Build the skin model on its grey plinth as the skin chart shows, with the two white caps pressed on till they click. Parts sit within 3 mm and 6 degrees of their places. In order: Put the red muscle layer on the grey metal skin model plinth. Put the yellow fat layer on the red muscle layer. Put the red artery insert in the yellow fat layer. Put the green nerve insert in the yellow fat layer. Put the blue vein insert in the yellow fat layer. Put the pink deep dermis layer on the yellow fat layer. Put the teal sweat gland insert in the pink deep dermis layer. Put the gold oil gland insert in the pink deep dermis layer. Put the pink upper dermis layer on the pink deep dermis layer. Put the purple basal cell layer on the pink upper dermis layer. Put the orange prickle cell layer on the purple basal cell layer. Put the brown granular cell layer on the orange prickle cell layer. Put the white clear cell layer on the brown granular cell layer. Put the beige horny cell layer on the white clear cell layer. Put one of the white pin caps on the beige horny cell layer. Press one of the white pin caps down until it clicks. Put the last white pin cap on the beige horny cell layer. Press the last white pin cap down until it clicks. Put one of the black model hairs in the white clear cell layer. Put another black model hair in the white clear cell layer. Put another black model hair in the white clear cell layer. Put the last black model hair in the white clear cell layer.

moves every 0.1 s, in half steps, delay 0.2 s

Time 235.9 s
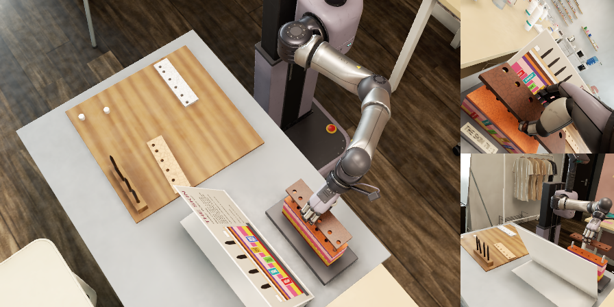C564 R553838373500600500420500440049t513509605i518570606m503571605r490571602e594816456

R505518509
R505524509
R504520507
R502512504
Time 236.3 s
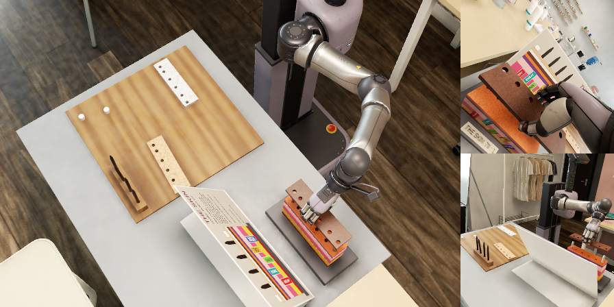C564 R553839373500600500420500440049t513509605i518570606m503571605r490571602e595817457

R502504504
hold
hold
hold
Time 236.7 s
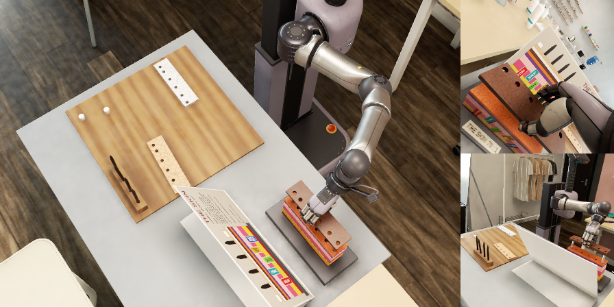C564 R553842374500600500420500440049t513509605i518570606m503571605r490571602e596819458

hold
hold
R500496504
R498496505
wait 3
R503506501501498502500t501523497i500487499
